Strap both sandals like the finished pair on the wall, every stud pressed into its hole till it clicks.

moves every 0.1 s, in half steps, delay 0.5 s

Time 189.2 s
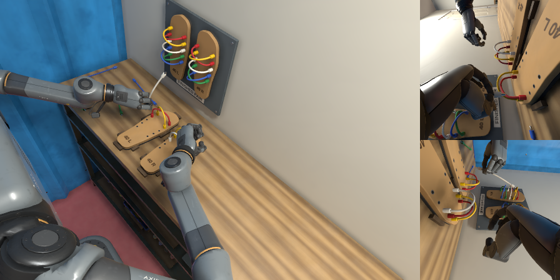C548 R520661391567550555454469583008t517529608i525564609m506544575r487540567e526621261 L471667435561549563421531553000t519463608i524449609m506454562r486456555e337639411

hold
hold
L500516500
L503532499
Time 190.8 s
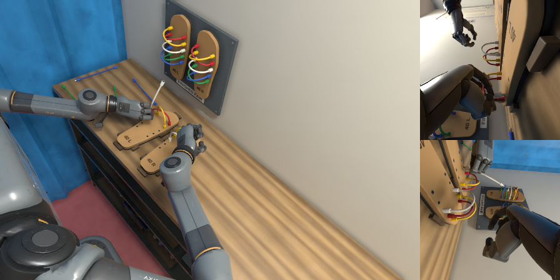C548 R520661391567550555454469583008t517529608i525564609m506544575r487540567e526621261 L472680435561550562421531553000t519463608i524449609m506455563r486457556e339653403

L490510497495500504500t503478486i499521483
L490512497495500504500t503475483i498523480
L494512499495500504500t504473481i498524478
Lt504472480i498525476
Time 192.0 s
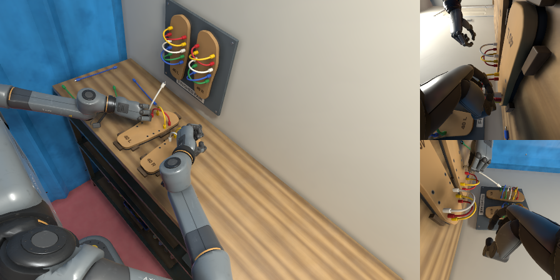C548 R520660390567550555454469583008t517529608i525564609m506544575r487540567e526621261 L470682434559554560420530551000t519462608i524449609m506455564r486457556e338649406

L496520503
hold
hold
hold
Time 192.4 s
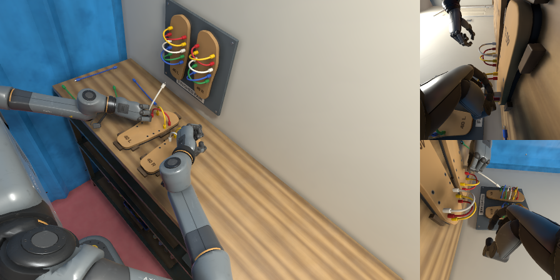C548 R520660391567550555454469583008t517529608i525564609m506544575r487540567e526621261 L470683435559554560420530552000t519462607i524449609m506455564r486457556e338651405

L496510503t503476483i498523480m500500501r500501501
L496502503t501489492i500508491m500501505r500502504
Lt499506499i501490499m500502508r500503507
L497500501t498514501i501484500m500500506r500501505
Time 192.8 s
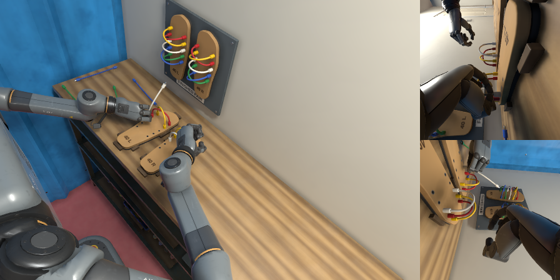C548 R520660390567550555454469583008t517529608i525564609m506544575r487540567e526621261 L470683435559553560420530552000t519462607i524449609m506455564r486457556e338651404

Lt499517503i502483501m500499506r500500506
Lt499511502i501489501m500500504r500500506
L497500496t500503500i500497501m500500503r500500506
L489496490t500499499i500501500
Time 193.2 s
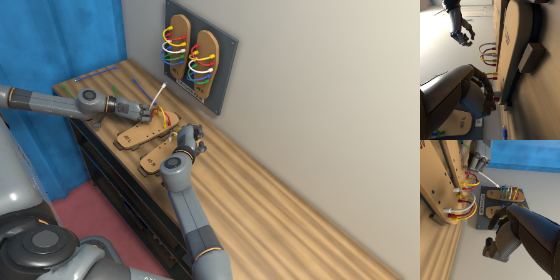C548 R520661391567550555454469583008t517529608i525564609m506544575r487540567e526621261 L470683435559554560420530551000t518462606i525446607m506456568r487459560e338649405

L476488476498500499500r500500501
L468476467495498497500i500501500r500500499
L466454471483494493500r500500498
L472434481467488489500
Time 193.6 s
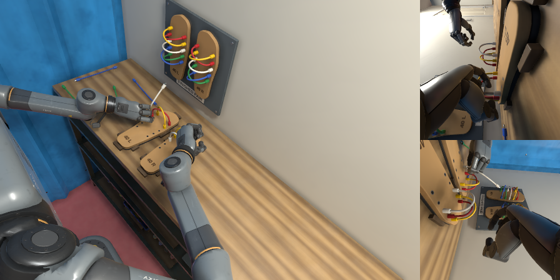C548 R520661391567550555454469583008t517529608i525564609m506544575r487540567e526621261 L470683435559554560420530551017t517477608i526430609m506456574r487460567e337649405

L480422494452484484500
L488418505442480481500
L494426511437480478500
L496440512435480477500
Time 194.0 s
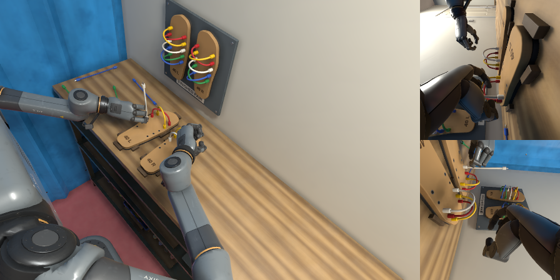C548 R520660391567550555454469583008t517529608i525564609m506544575r487540567e526621261 L463677429559557558419535548015t517476608i526432609m506456575r487460568e330645401

L496452512435482477500
L496460512435484477500
L497470510435484477500
L499476511436484475500e499524486
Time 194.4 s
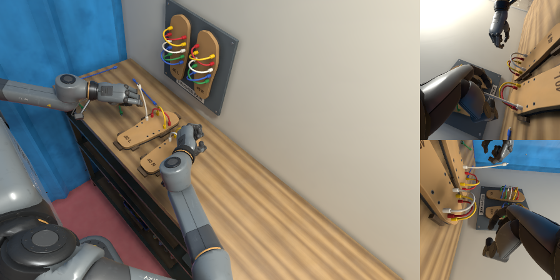C548 R520661391567550555454469583008t517529608i525564609m506544575r487540567e526621261 L460660428561569539422560516015t517476608i526432609m506456575r487459567e325636401

L499484511436486475500e501528485
L499490511435486477500e503536481
L500492509434488474500e507540479
L501496507434488474500e509544475
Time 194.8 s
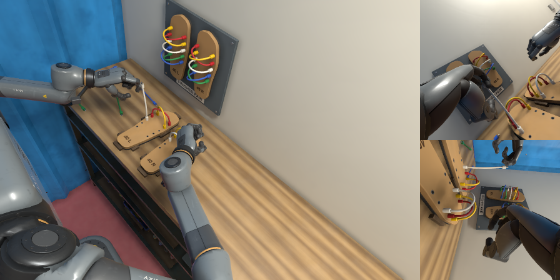C548 R520661391567550555454469583008t517529608i525564609m506544575r487540567e526621261 L460651429570571511433569473015t517476608i526432609m506456575r487459567e324637399

L503502508434490474500
L503506506434490474500
L503508508434490474500
L503510508434492474500
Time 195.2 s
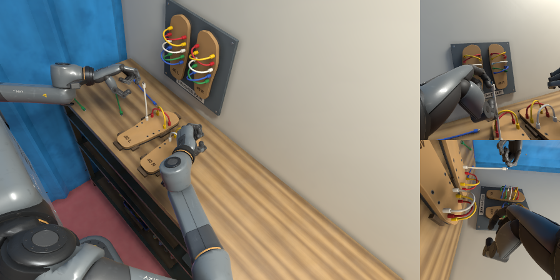C548 R520661391567550555454470583008t517529608i525564609m506544575r487540567e526621261 L460648431582555486450556434015t517476608i526432609m506456575r487459567e325644395

L503512506434492474500
L504514505435492473500
L507514504439494474500
L510516503444496477500
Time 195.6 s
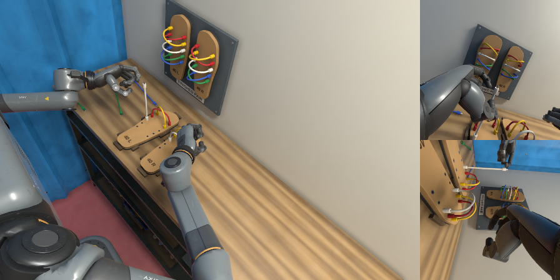C548 R520661391567550555454470583008t517529608i525564609m506544575r487540567e526621261 L461647432592526471464524410015t517476608i526432609m506456575r487459567e328655388

L518512500457496482500
L527508496473498488500
L528504494487500495500e530522495
L521502495e520512501
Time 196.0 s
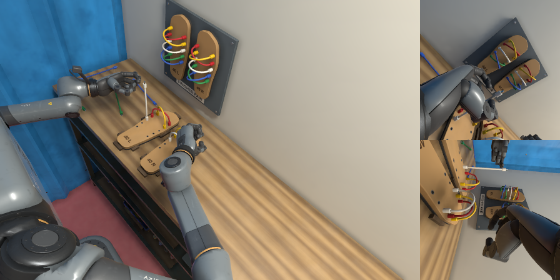C548 R520661391567550555454470583008t517529608i525564609m506544575r487540567e526621261 L462649434595492471470484406015t517476608i526432609m506456575r487459567e333665380

Le509506500
L501500498
hold
hold
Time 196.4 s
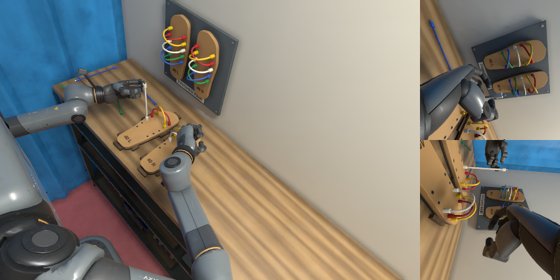C548 R520661391567550555454469583008t517529608i525564609m506544575r487540567e526621261 L467650433594476476468465412015t517476608i526432609m506456575r487459567e340672376

L504498497502500496500t500498500i500503500
L507498495501498494500t500495500i499505500
L506498497500498496500i499505500
L505498498501500498500i499505500
L503500499i499505500
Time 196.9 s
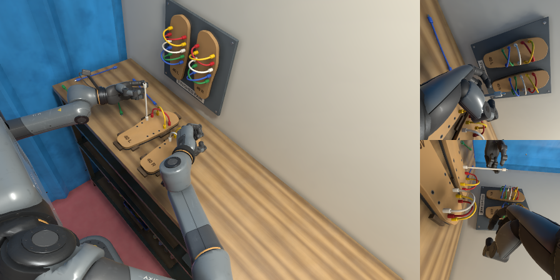C548 R520661391567550555454469583008t517529608i525564609m506544575r487540567e526621261 L468650433594476476469465412015t517476608i526432609m506456575r487459567e341673376

Lt500499500i500505500
Lt500498500i500505500
Lt500497500i500505500
Lt500496500i500505500
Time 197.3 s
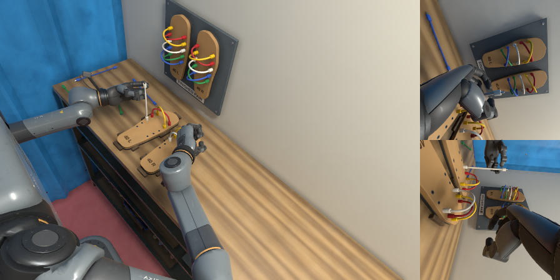C548 R520661391567550555454469583008t517529608i525564609m506544575r487540567e526621261 L470650432594474476468467411009t517471608i525437609m506456575r487459567e343675374

Lt500496500i500505500
Lt500496500i500505499
Lt500496500i500505499
Lt500495499i500505498
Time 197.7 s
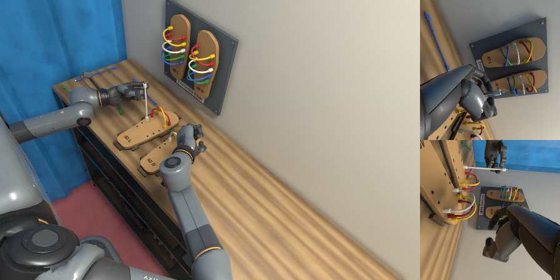C548 R520661391567550555454469583008t517529608i525564609m506544575r487540567e526621261 L470650432594474476468467411004t517469608i525443609m506456575r487459567e343675374

Lt500494499i500505498
Lt501488494i499511493m500500499r500500499
Lt504478487i499520484m500500497r500500497
Lt506471479i498526475
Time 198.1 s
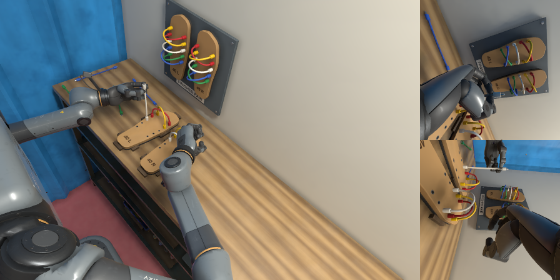C548 R520661391567550555454469583008t517529608i525564609m506544575r487540567e526621261 L470650432594474476468467411000t517466608i524448610m506456575r487459567e343675374

Lm500500497r500500497
Lt504475483i498523479m500500497r500500497
L501500498502500501500t503478486i498520483m500500497r500500497
L506500489513500505500t503482490i499517487m500500497r500500497
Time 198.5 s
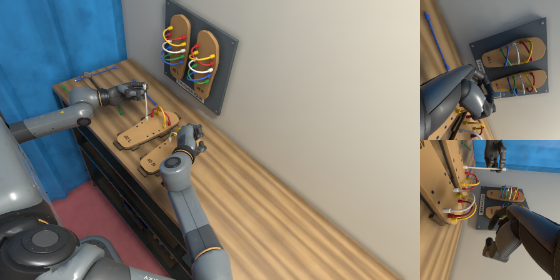C548 R520661391567550555454469583008t517529608i525564609m506544575r487540567e526621261 L470650432594474476468467411000t517464608i524450610m506456574r487459566e343675374

L510498481526502511500t502485492i499514490m500500497r500500497
L515500476533502515500m500500497
L516502474536502517500m500500497r500499497
L517506473539502521500m500500497
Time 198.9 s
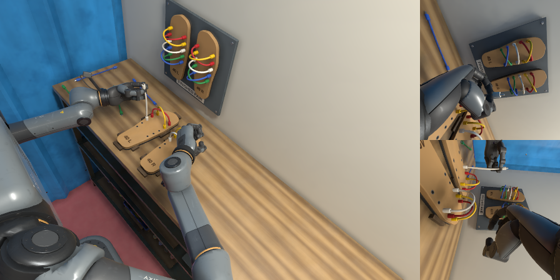C548 R520661391567550555454469583008t517529608i525564609m506544575r487540567e526621261 L470650432594474476468467411000t518463608i524450609m506456570r487459562e344675374

L517508473542502522500
L518510474545504522500m500499498r500499499e499492522
L518512474547504523500e499490527
L518516475547504523500
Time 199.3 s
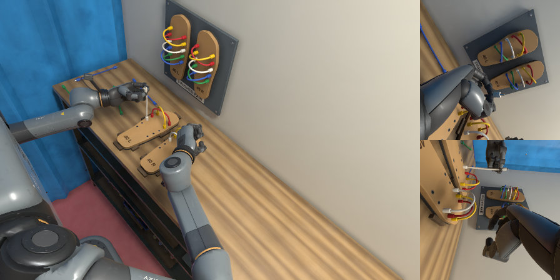C548 R520661391567550555454470583008t517529608i525564609m506544575r487540567e526621261 L472651428595488472470483406000t518464608i524450609m506456566r487459559e344675375

L518518475549506523500r500499500
L517520477550508524500
L516522479552508525500
L516524483552508525500
